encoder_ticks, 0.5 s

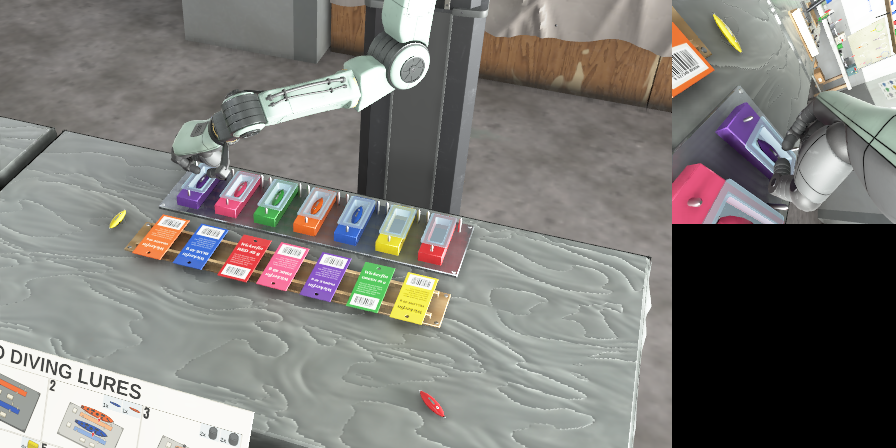R joints 49 1 91 -44 -82 46, 239 -407 33, -39 2 -92, -17 -98 5, 6, tips 22 37 129, 24 71 131, 8 53 78, -14 51 69. Torso joints 785. Base. Camera 1697 120 1113, -77 -13 -62, -18 98 2
2603,2054,3085,1545,1113,2575,6,22,37,129,24,71,131,8,53,78,-14,51,69,785,0,0,2048

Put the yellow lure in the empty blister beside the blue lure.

2617,2037,3123,1548,1106,2550,13,22,34,129,23,79,131,8,52,88,-14,49,78,785,0,0,2048
